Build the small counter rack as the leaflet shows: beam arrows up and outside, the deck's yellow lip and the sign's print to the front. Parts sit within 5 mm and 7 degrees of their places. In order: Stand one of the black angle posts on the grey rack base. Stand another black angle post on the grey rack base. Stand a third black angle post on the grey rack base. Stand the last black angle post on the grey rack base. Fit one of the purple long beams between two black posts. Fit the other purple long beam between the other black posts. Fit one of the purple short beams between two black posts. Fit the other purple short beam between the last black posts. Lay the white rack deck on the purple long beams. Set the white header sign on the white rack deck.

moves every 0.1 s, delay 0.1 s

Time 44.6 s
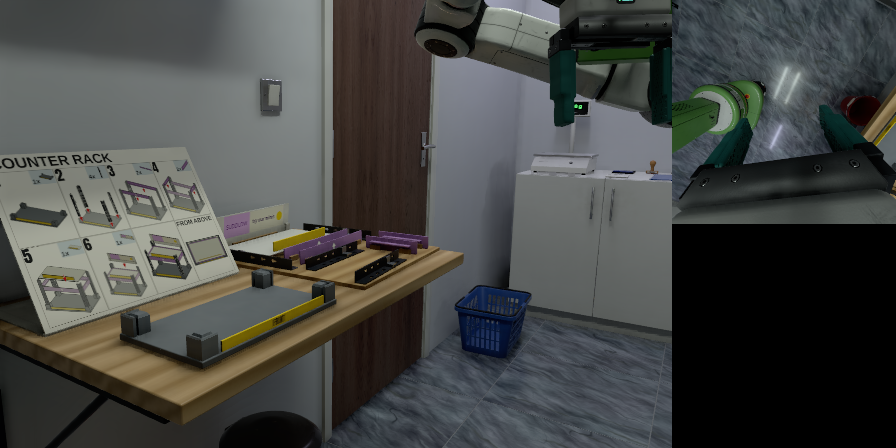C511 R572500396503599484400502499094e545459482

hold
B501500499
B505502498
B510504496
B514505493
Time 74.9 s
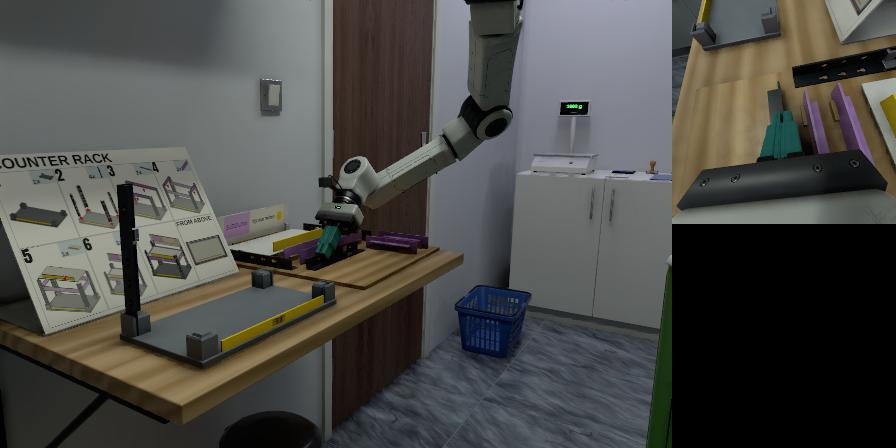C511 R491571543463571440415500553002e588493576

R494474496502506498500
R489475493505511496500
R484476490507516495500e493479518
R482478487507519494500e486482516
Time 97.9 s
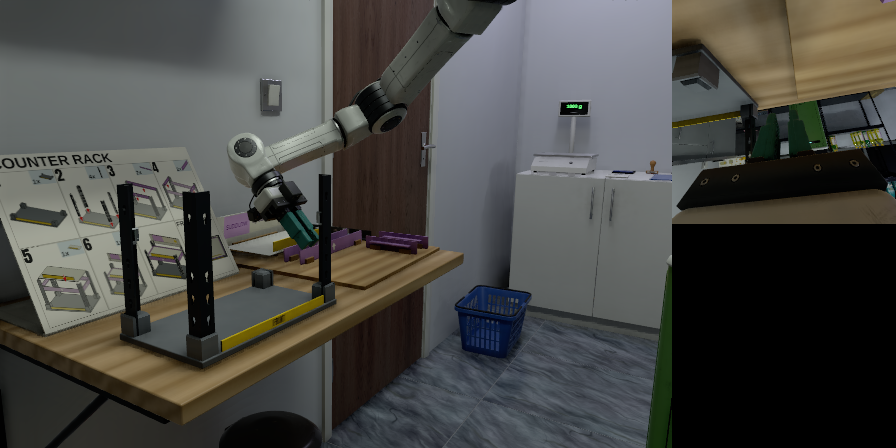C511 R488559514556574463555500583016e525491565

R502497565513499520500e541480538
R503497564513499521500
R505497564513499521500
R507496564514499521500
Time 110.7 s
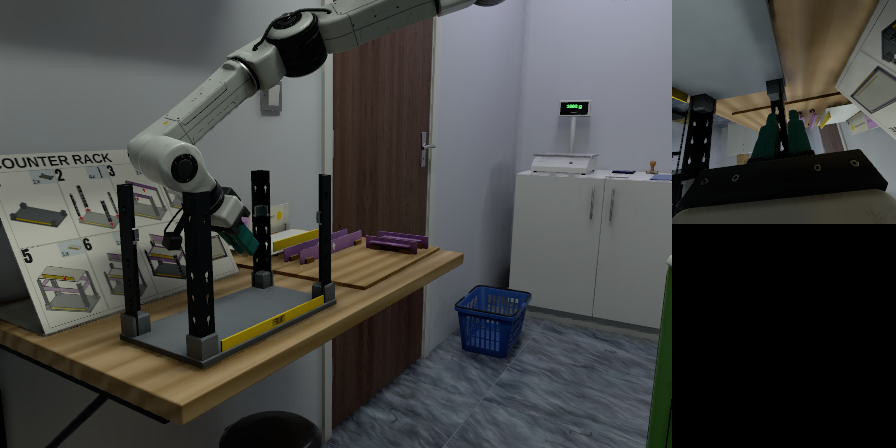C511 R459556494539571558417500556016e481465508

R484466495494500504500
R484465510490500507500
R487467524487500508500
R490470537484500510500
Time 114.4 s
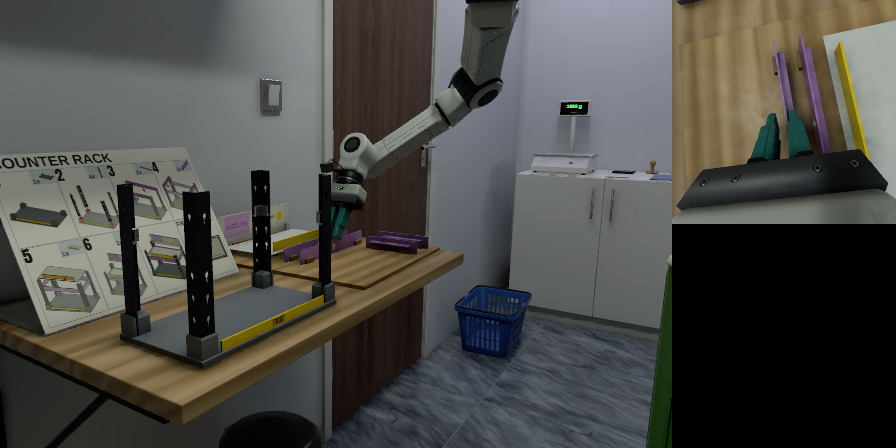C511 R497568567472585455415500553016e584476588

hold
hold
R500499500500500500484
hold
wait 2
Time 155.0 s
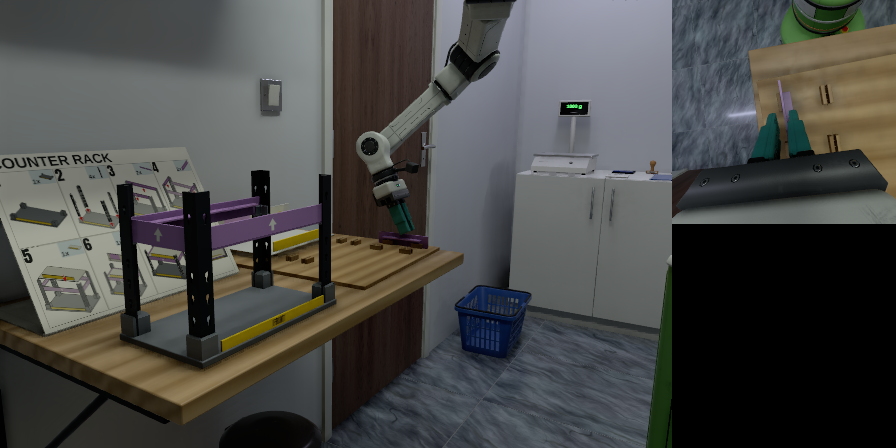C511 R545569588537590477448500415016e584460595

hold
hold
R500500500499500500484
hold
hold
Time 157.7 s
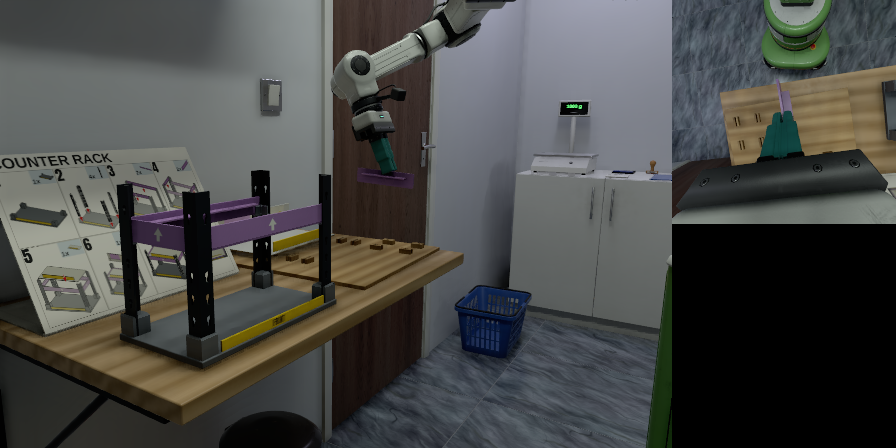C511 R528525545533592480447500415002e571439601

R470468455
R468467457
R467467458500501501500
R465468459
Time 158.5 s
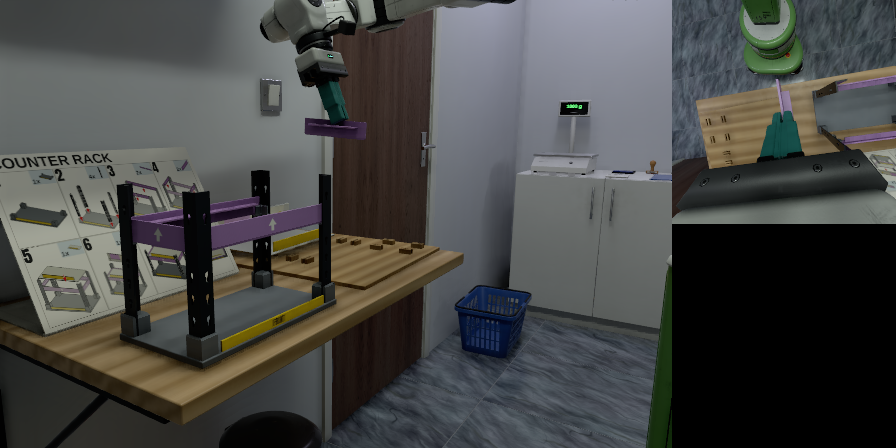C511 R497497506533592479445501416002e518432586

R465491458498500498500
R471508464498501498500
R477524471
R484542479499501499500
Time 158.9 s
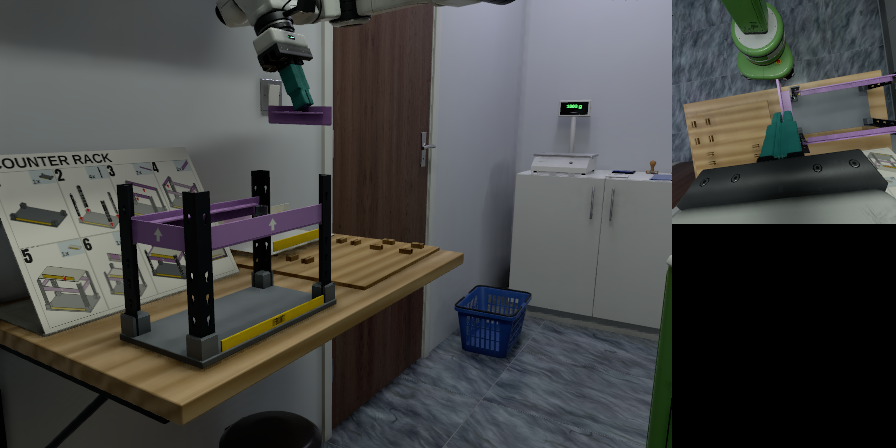C511 R484494491536590477445501416002e505434576

R489552485
R494553492499500500500
R497546497
R499532499
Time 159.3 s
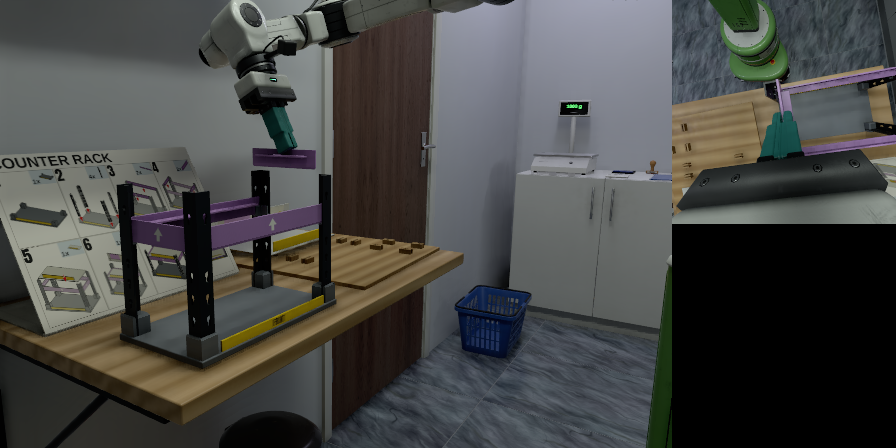C511 R479517484537590476445500417002e499450567

R500518500
R500509500
R500507501
hold
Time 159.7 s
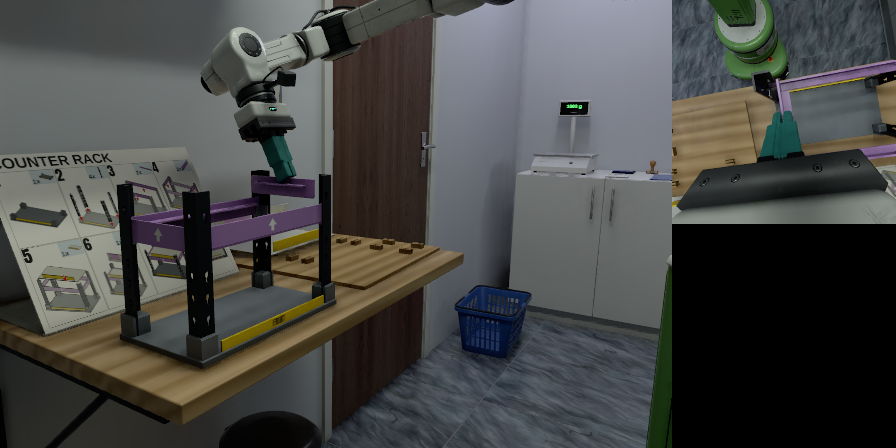C511 R479524483537590476445500417002e499452566

hold
hold
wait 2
R501500500
R502500502
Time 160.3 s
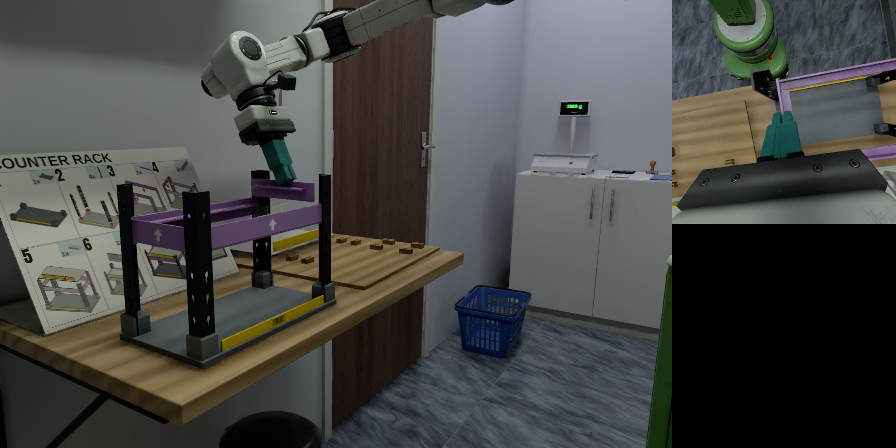C511 R479525484537590476445500417002e499453566

R503501504
R504501505
R504501504
R503501504
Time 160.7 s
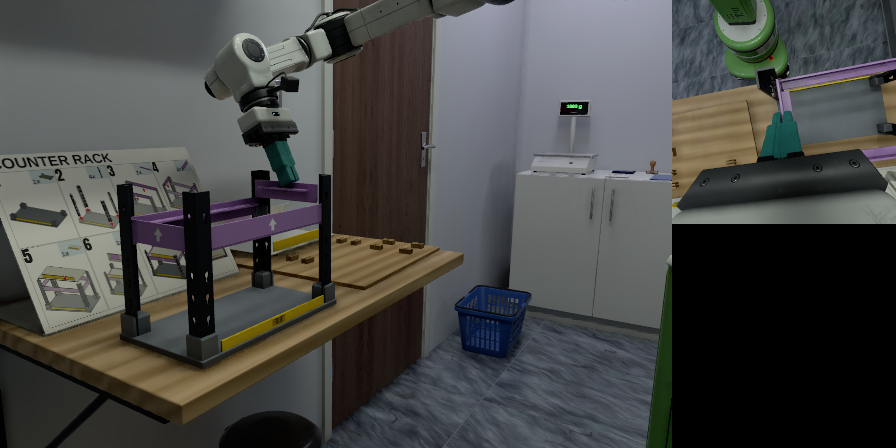C511 R480526485537590476445500417002e501453568

R503501504
R504501504
R504501504
R503501504
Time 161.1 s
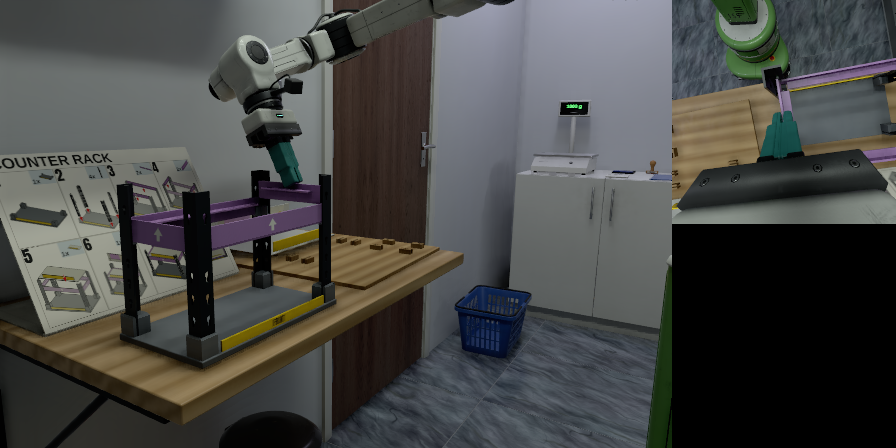C511 R481527487537590476445500417002e502453570

R503501504500501500500
R503501504
R502501504
R501503502
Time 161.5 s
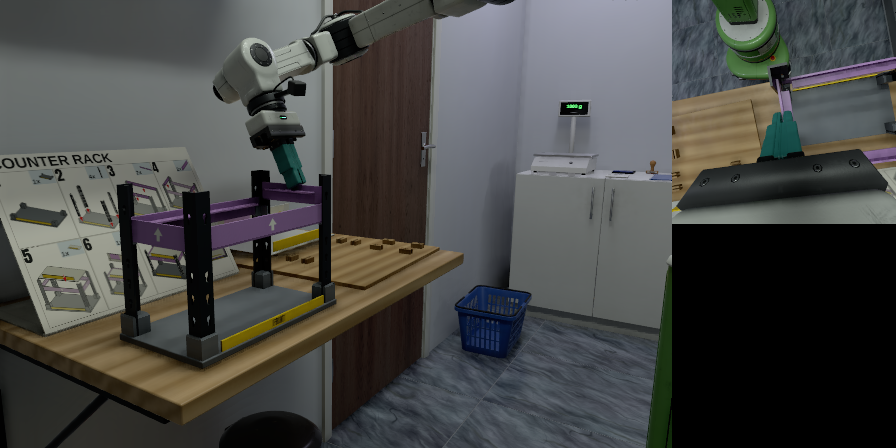C511 R483527489537590475444500417002e503454571

R501504501
R501505500
R500505500
R500505500
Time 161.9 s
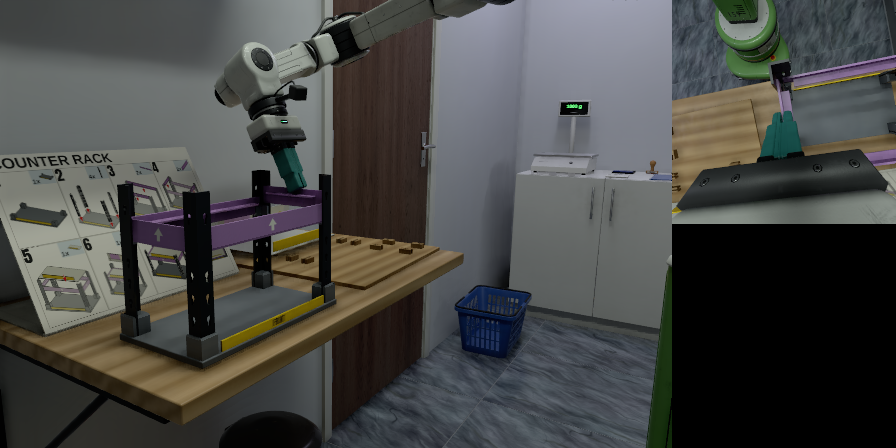C511 R483529489536590475444500417002e504455571

R500505500
R500505499
R500505499
R500505500
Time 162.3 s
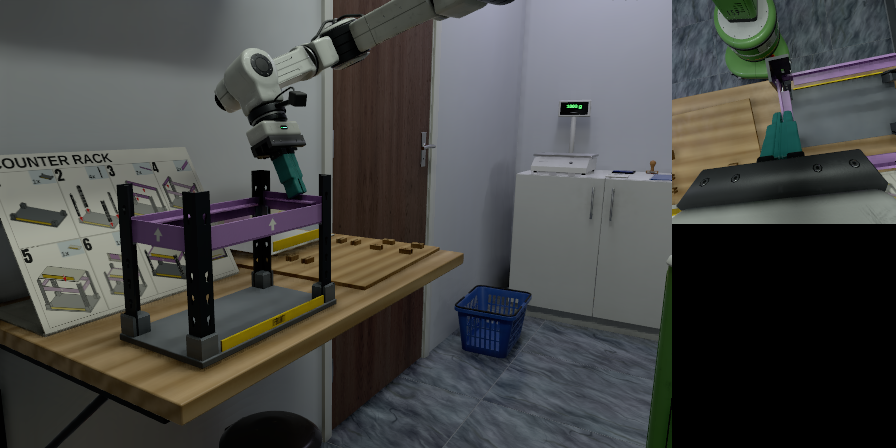C511 R483532489537590475444500417002e504456570

R500504500
R500504500
R500503499
hold
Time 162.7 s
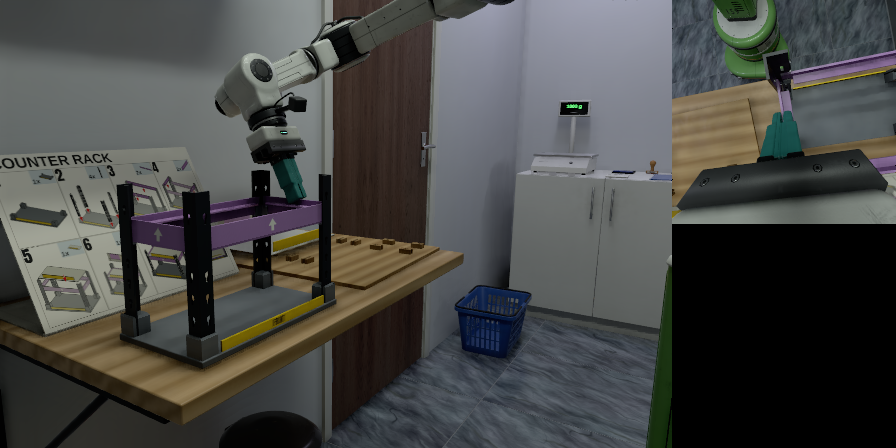C511 R483534489537590475444500417002e504457570

R500500500
hold
hold
R500501500500500500514
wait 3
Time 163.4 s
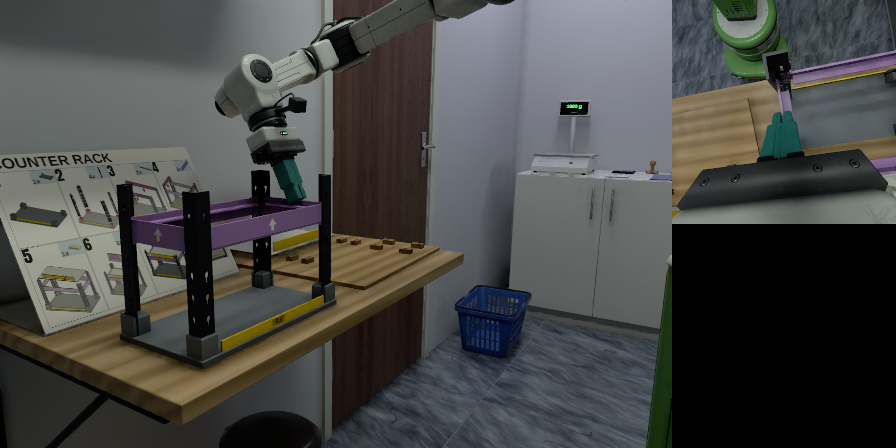C511 R483534489537590475444500417002e504457570

hold
hold
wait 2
R499491500
R498483502
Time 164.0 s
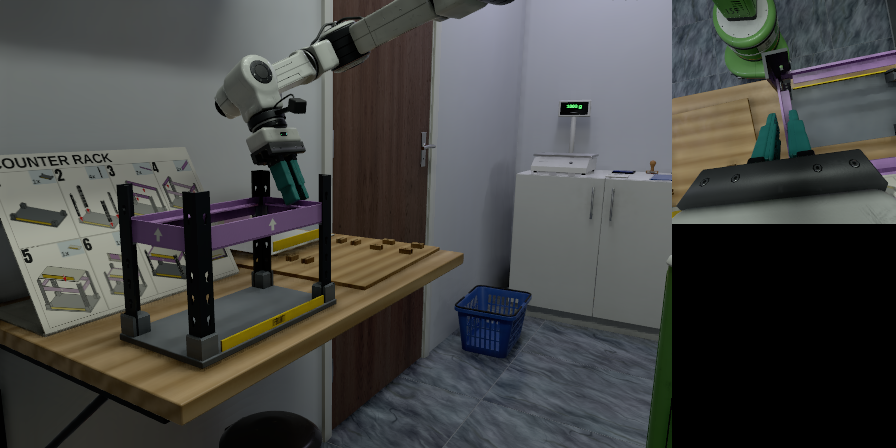C511 R483534489537590475444500417016e504457570

R498476505500501500500
R498474508500503499500
R497478518500508499500
R498485529499514499500
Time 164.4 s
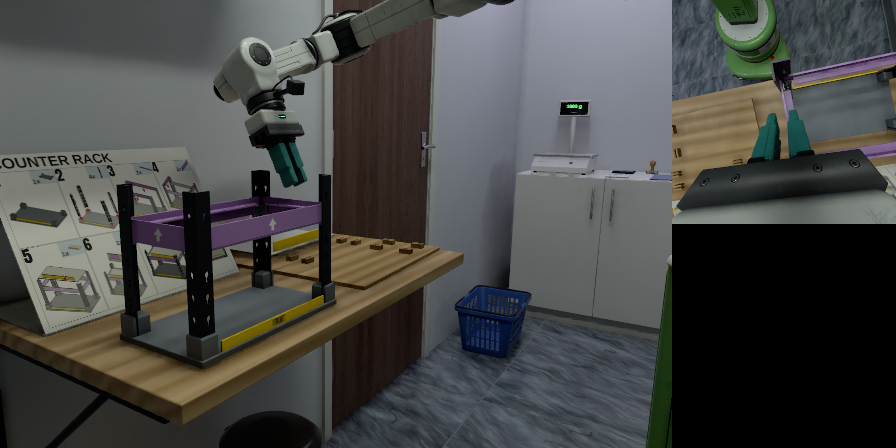C511 R481525491536590475442500418016e505452572

R498493541499521500500
R498501549499525499500
R498508553498526499500
R498513554498526499500
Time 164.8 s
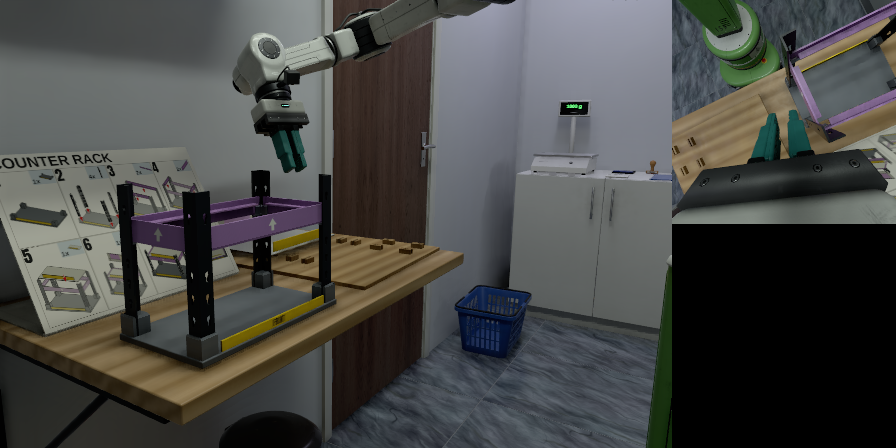C511 R481522507528589464422500438016e520450585

R498517553498526499500
R497521553498525499500
R497523552498524499500
R497524552497523499500
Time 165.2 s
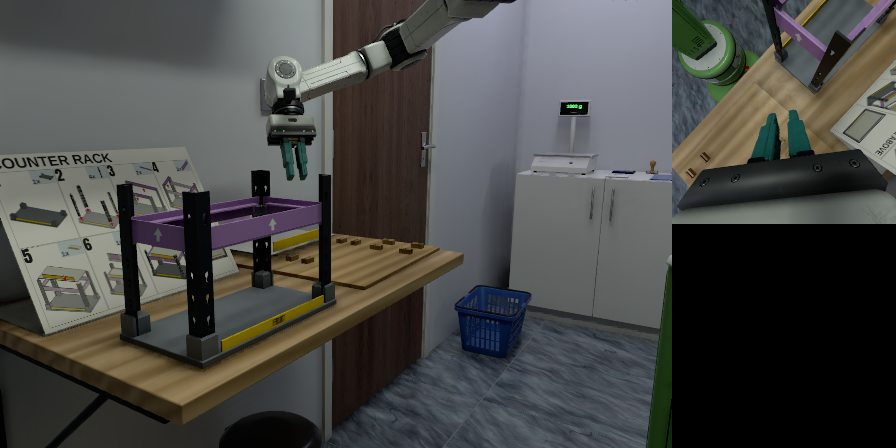C511 R480529530514587453404500472016e542455594

R497525552497523500500
R497526552498522501500
R497526552498521500500
R497526551498521500500
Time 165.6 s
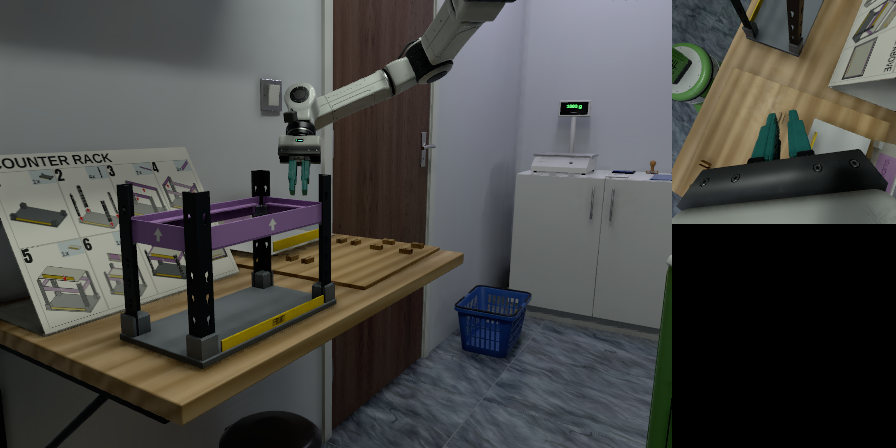C511 R478540553497585447400500505016e557463595

R497526550498522501500
R498527546498522501500
R498526536498519501500
R498523525498515502500
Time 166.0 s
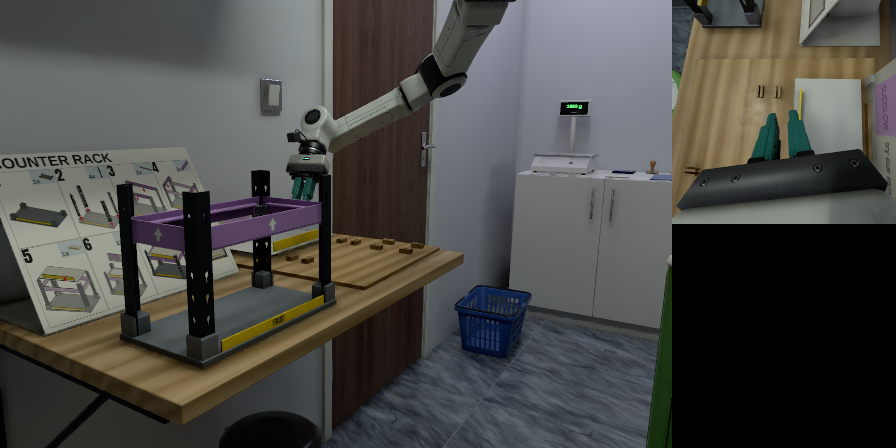C511 R477551574480583448407500537016e565471592

R498517514499511502500
R499511506500507501500
R499505501500503500500
hold
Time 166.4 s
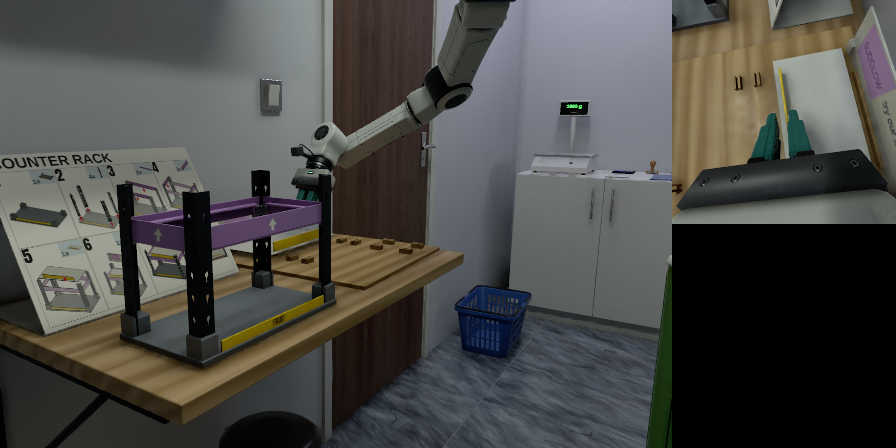C511 R477559581469581450415500553016e567478589

hold
hold
hold
R498508498
R497516496
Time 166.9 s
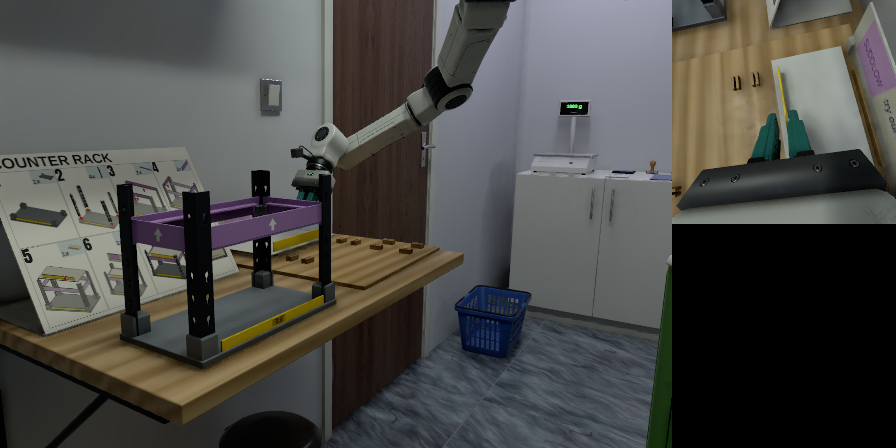C511 R477560581469581450415500553016e566478588

R498519496
R500517498
R500515499
R500513500
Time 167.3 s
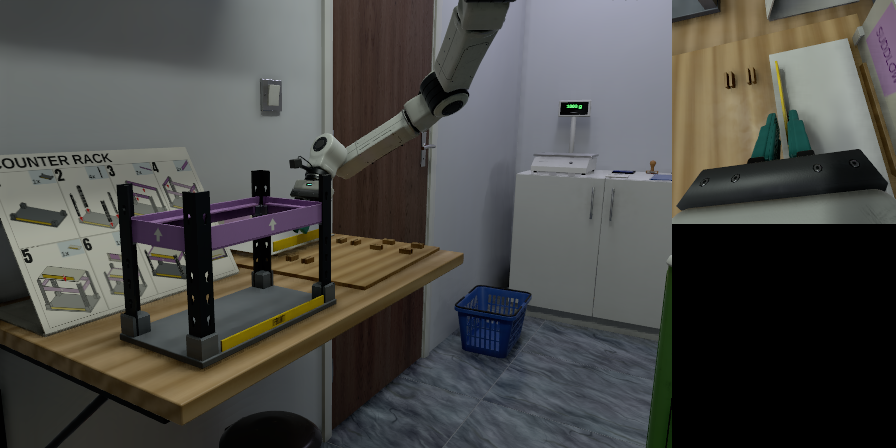C511 R476567580469581450415500553016e564482586

R500507500
R500502500
hold
R500500500500500500484
hold
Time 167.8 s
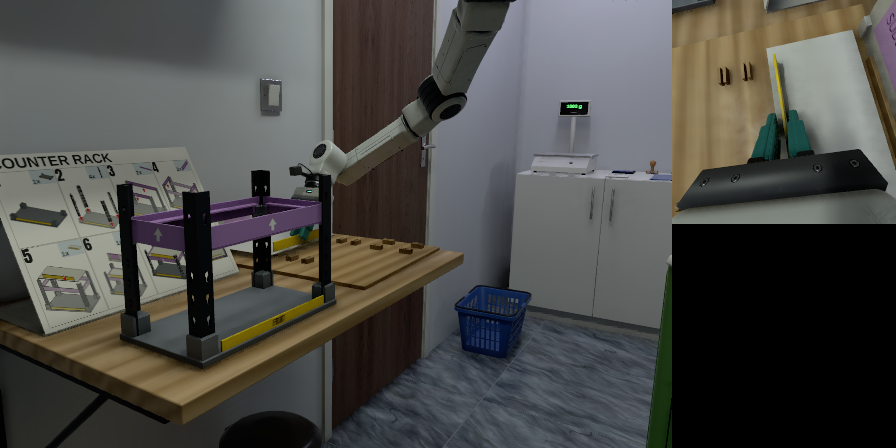C511 R476570580469581450415500553016e563484585

hold
hold
hold
hold
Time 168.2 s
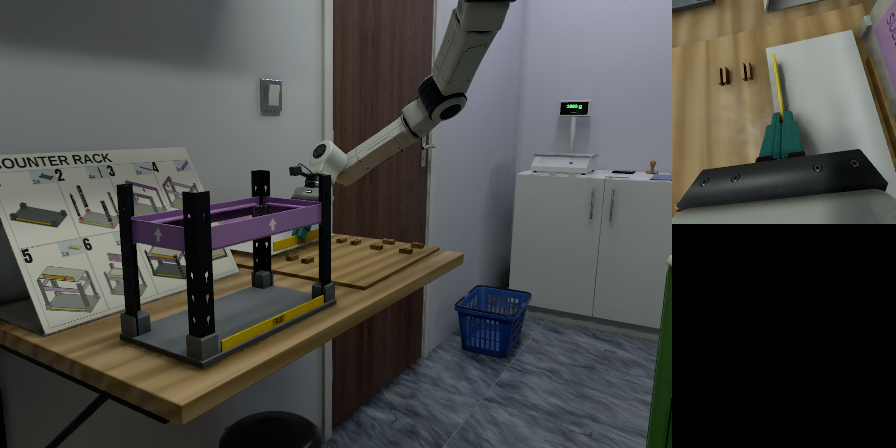C511 R476570580469581450415500553004e563484585

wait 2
R500491500
R500482499
R500472497
R501465492
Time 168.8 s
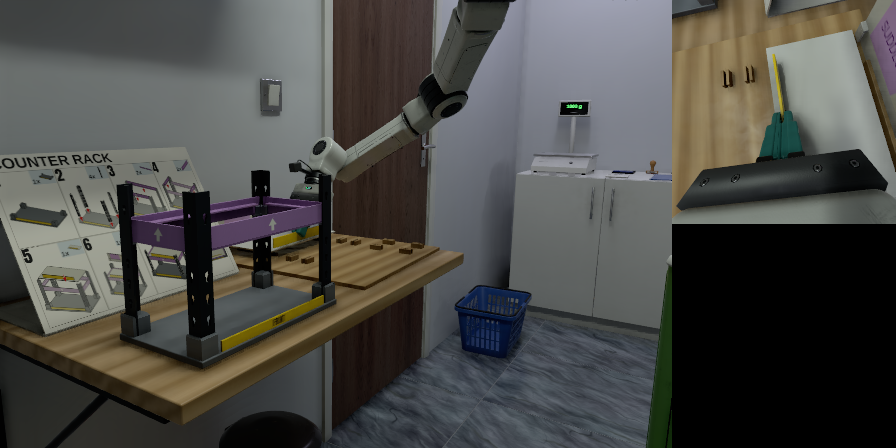C511 R476567580469581450415500553003e564482586

R501458484499500501500
R501454475
R501454469499500501500
R501456465499500501500
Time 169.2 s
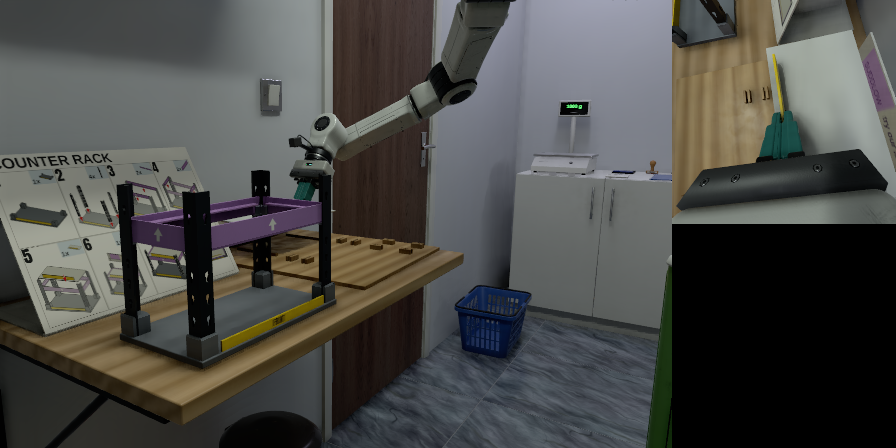C511 R476548571469581450415500553003e572470592

R501458463498500501500
R501459461498500501500
R501461460498500501500e500477508
R500463458
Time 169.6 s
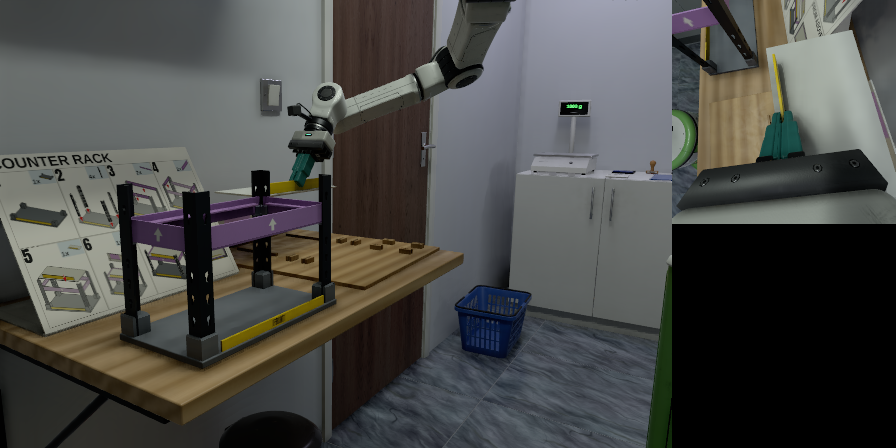C511 R477530555467579449416500554003e575460596

R499465456498500501500
R498467454
R498471453499500501500
R497475451499500501500
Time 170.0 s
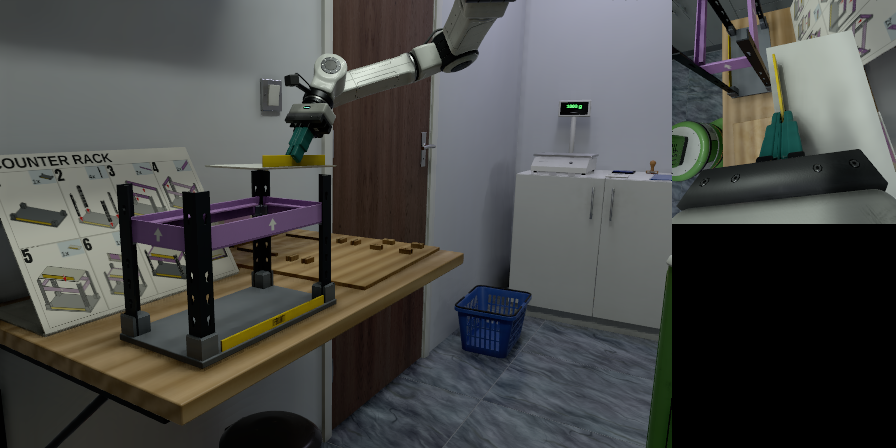C511 R476517539467578448416500554003e571454598

R496479449
R495483447499501501500
R494487446
R495491446
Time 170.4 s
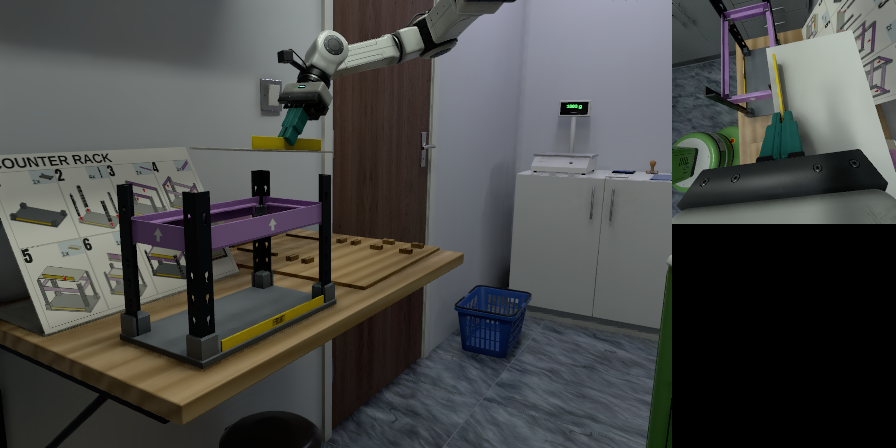C511 R474508517466578447416500555003e557446599

R495493446500500500500
R496494446e446501480
R496495446501501500500e446506476
R497495446502501499500e445509471
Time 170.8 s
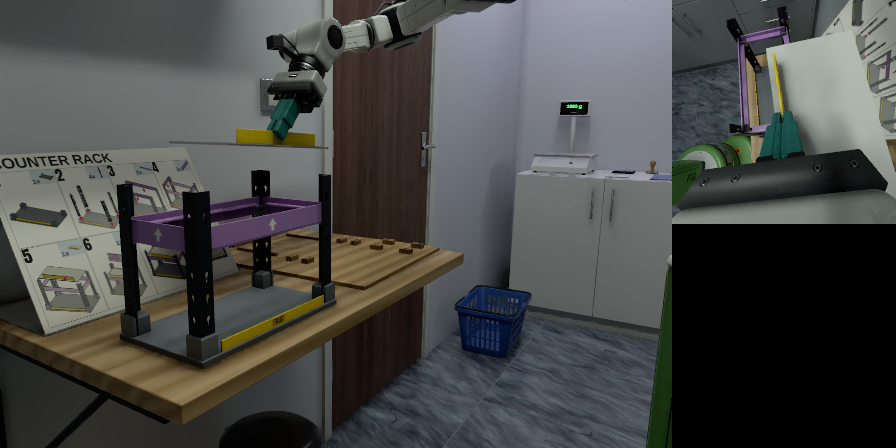C511 R472506494466577447416500555003e534443594

R498495445502500499500
R499497445502500499500
R499500446502500499500
R500505448502500499500
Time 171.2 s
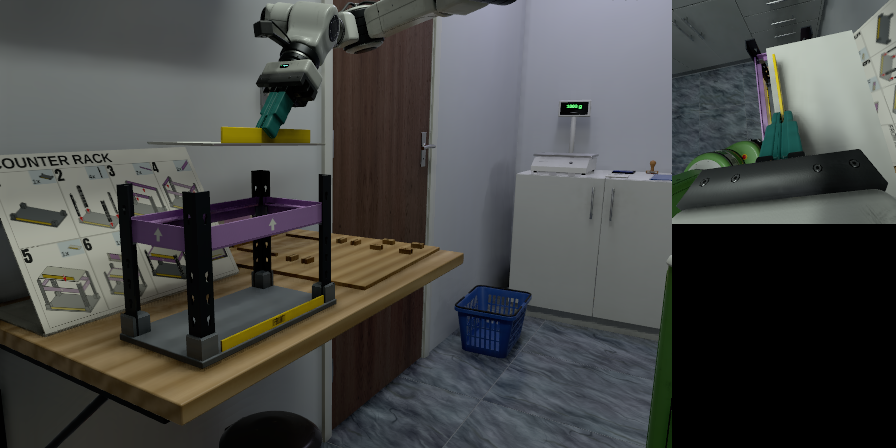C511 R470504470467580449417500555003e511447579

R500513457
R500518468501500500500
R500517483
R500512493
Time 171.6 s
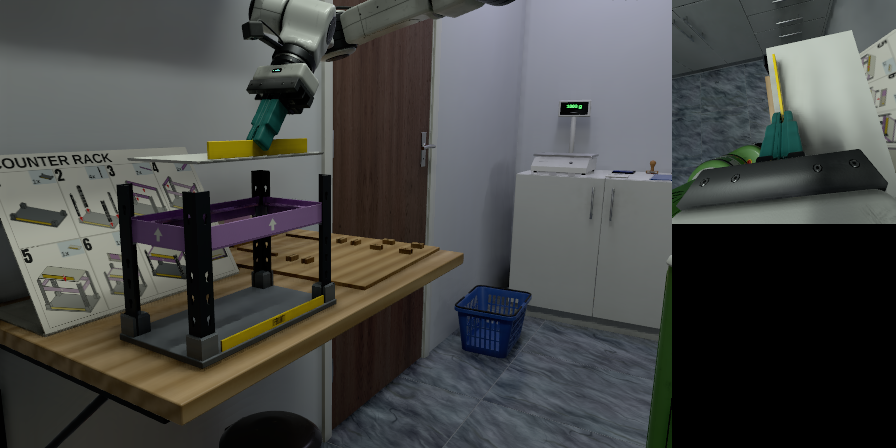C511 R470510451468581451417500555003e495455561

R500506500
hold
hold
R501499500
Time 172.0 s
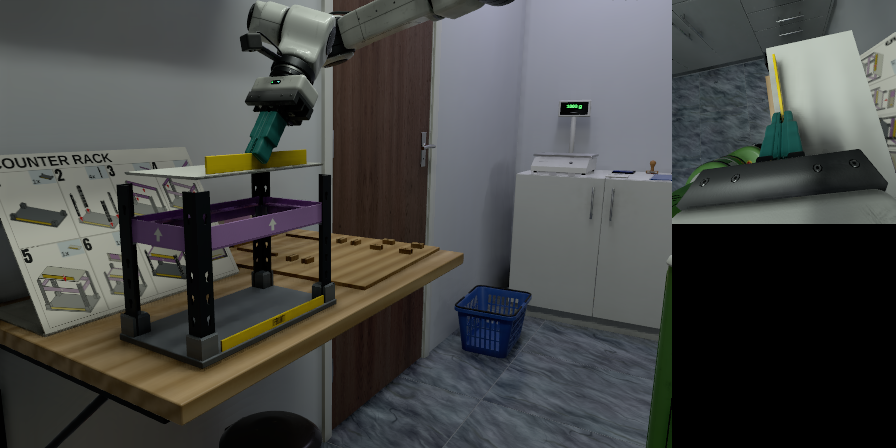C511 R470513450468581451417500555003e496456561

hold
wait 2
R500508500501501501500
R500516500502501502500
R501522500503500503500
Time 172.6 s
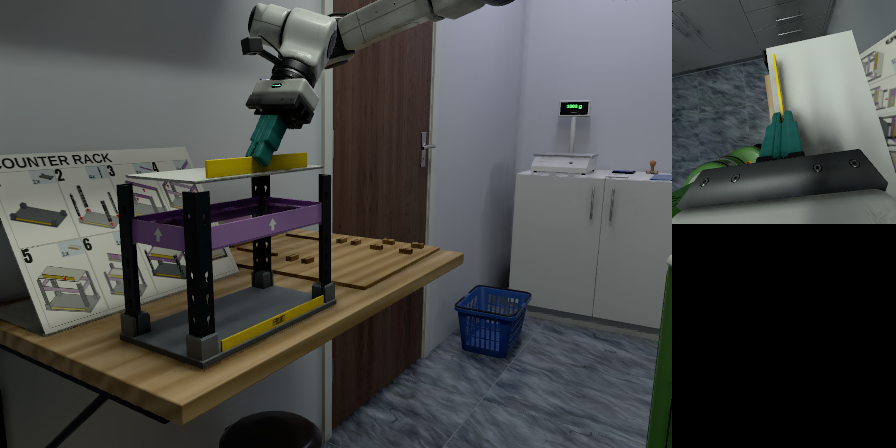C511 R470515450467581452417499556003e496457560

R501524501503500503500e500509494
R501522500503500502500
R500518500503500501500
R500513501
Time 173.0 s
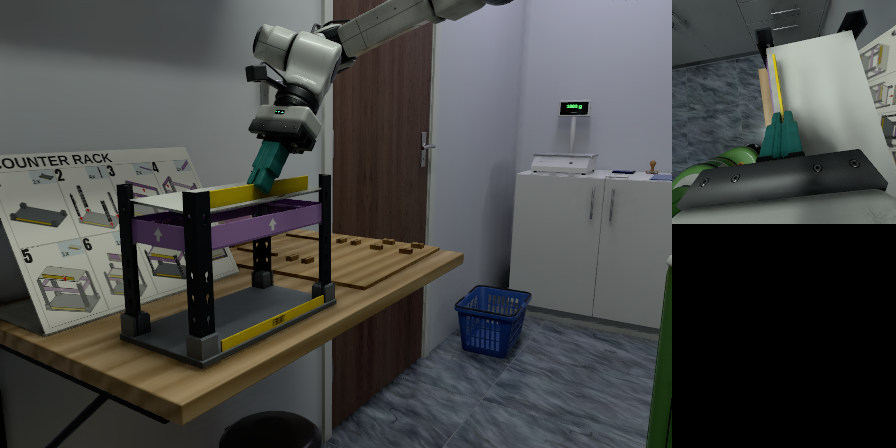C511 R470525450465582455417494556003e496461558

R500509501
R500505499
R501502497
R501501497
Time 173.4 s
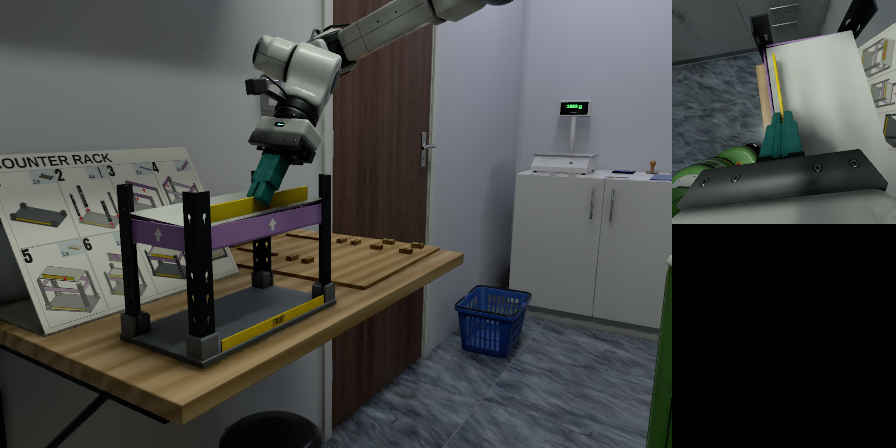C511 R470529450465583456417494556003e496464557

R500501498499500500500
R500501500497500499500
R500501501496500498500
R500501501497500498500
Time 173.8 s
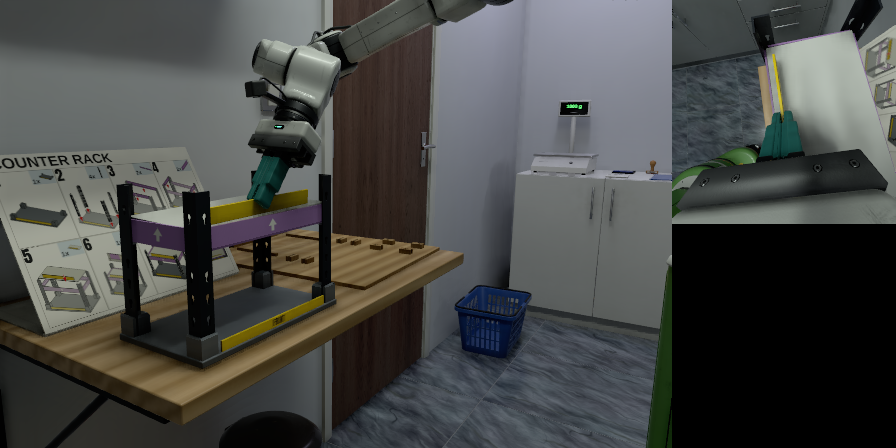C511 R470530449466582454417497556003e497465557

R500502501498500499500
R500503501
R500503502499500500500
hold
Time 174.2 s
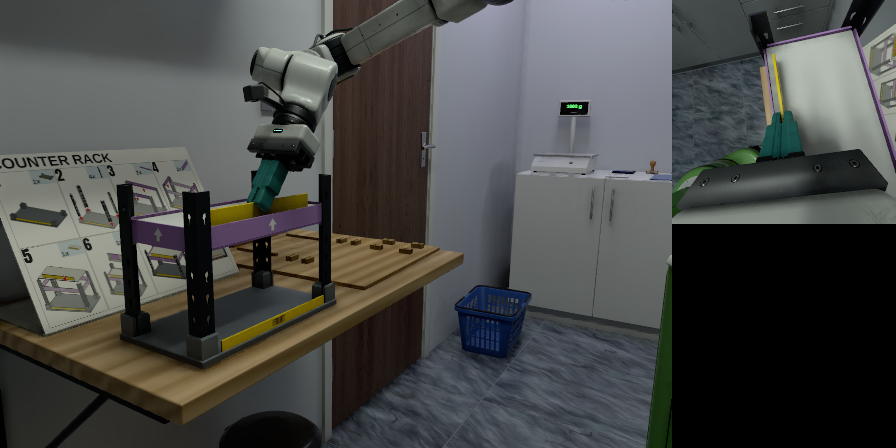C511 R470531450467581451417500556003e499466559

hold
hold
R500500500500500500513
hold
hold
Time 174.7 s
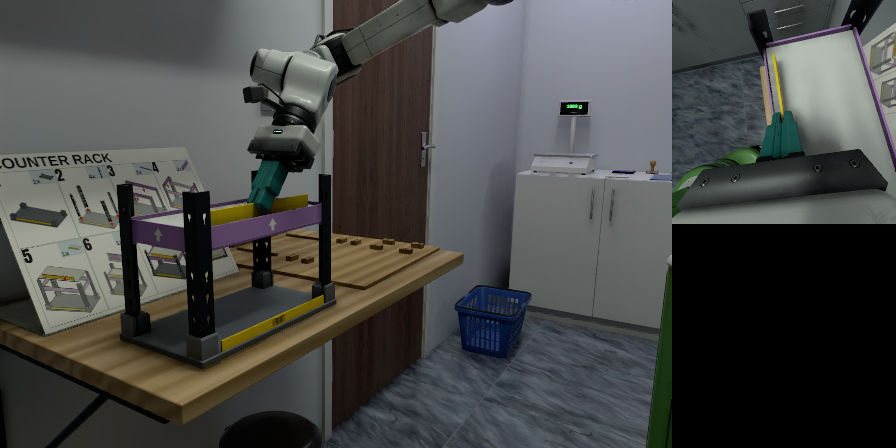C511 R470531450467581451417500556003e499466559

hold
hold
hold
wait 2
R501491501
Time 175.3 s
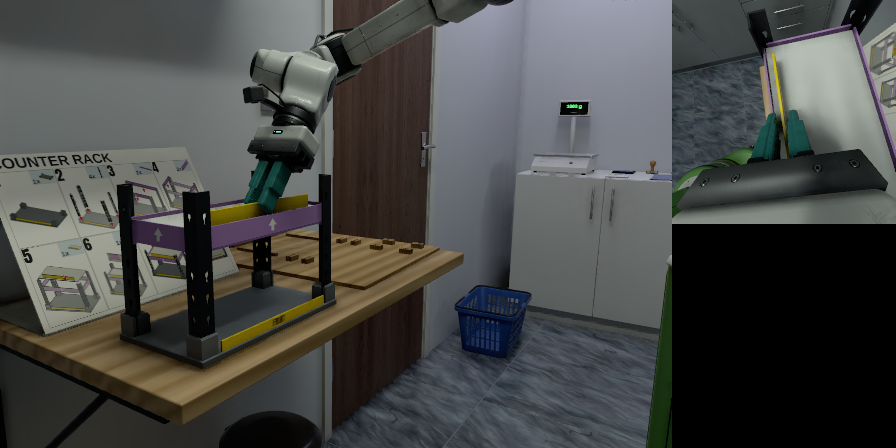C511 R470531450467581451417500556016e499466559

R502481503
R502474505
R501472510500500500516
R499474524500500501500e509476524
